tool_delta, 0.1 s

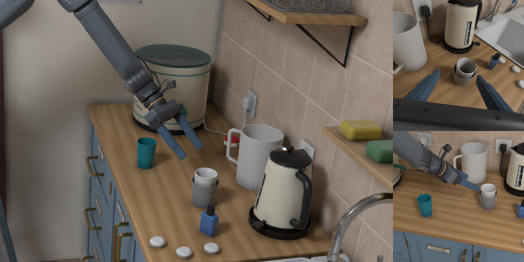R 62 796 1726, 67 64 -38, -49 0 -87, 92. Camera 948, 4 39 92, 99 -10 0

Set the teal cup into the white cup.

R465484463508499493500
